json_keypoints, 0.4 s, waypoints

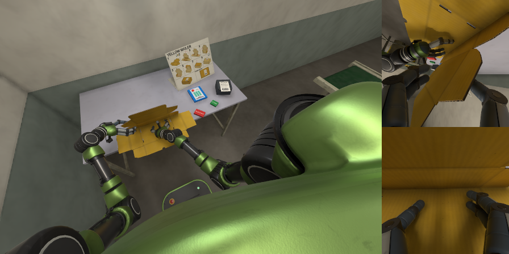R 620 -19 21, 85 -6 -52, -1 -100 9, 80, tips 0 -49 145, 12 48 147, -12 47 147. L 590 139 164, 19 -81 -55, 94 32 -15, 58, tips 0 37 145, 12 -38 146, -12 -38 146. Base. Camera 88 -27 821, 45 -21 -87, -42 -91 0
{"right": {"points": [518.4, -12.6, 83.6, 620.6, 30.4, 15.9, 620.0, -68.8, 25.4], "thumb": [0.0, -49.1, 145.3], "index": [11.5, 47.9, 146.6], "middle": [-11.5, 47.4, 146.8]}, "left": {"points": [566.7, 236.7, 230.6, 626.2, 151.9, 158.5, 553.1, 126.8, 170.2], "thumb": [0.0, 37.1, 145.2], "index": [11.5, -38.2, 146.5], "middle": [-11.5, -38.2, 146.5]}, "base": [0.0, 0.0, 0.000]}

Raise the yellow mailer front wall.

{"right": {"points": [519.0, -12.3, 73.8, 619.8, 30.9, 3.3, 619.5, -70.3, 14.4], "thumb": [0.0, -51.1, 145.5], "index": [11.5, 48.5, 146.6], "middle": [-11.5, 47.4, 147.2]}, "left": {"points": [675.4, 241.1, 218.4, 736.4, 151.9, 153.5, 686.3, 116.7, 201.1], "thumb": [0.0, 37.0, 146.2], "index": [11.5, -38.8, 146.5], "middle": [-11.5, -37.7, 147.0]}, "base": [-0.1, 0.0, 0.000]}
